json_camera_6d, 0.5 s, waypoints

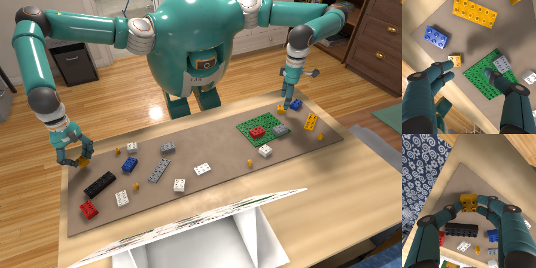R -395 81 800, 6 72 69, 50 -62 60, 25, tips 0 -21 145, 12 22 146, -12 21 146. L 317 -127 908, 5 72 70, -26 68 -68, 55, tips 0 37 145, 12 -36 146, -12 -36 146. Base. Camera 1436, -5 -71 -70
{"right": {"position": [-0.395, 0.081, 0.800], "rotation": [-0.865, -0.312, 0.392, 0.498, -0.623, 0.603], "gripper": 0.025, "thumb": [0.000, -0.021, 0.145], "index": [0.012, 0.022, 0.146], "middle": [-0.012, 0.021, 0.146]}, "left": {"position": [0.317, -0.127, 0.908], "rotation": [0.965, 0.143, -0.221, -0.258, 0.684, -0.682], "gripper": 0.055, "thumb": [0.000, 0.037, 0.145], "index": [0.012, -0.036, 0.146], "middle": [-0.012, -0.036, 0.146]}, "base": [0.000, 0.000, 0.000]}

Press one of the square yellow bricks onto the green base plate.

{"right": {"position": [-0.264, 0.030, 0.812], "rotation": [-0.796, -0.389, 0.463, 0.602, -0.583, 0.545], "gripper": 0.011, "thumb": [0.000, 0.005, 0.133], "index": [0.012, 0.000, 0.138], "middle": [-0.012, -0.001, 0.138]}, "left": {"position": [0.390, -0.156, 0.961], "rotation": [0.747, 0.427, -0.509, -0.662, 0.537, -0.522], "gripper": 0.056, "thumb": [0.000, 0.036, 0.145], "index": [0.012, -0.036, 0.146], "middle": [-0.012, -0.036, 0.147]}, "base": [0.000, 0.000, 0.000]}
